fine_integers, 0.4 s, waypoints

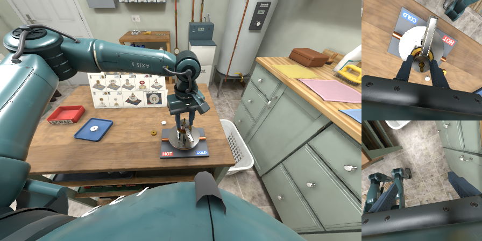R 311 -439 256, 0 0 -100, 0 -100 0, 110. L 419 52 135, -1 1 -100, -45 89 1, 38. Base. Head 10 46. Camera 109 14 470, 69 12 -72, 17 -99 0
31098,-43852,25556,-31414,1,-9,11000,41939,5226,13510,7317,-30490,-146,3779,0,0,0,1691,7981

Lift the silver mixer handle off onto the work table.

31102,-43827,25571,-31415,1,-6,11000,41938,5219,14610,7322,-30504,-144,2720,-22,12,4,1687,7981
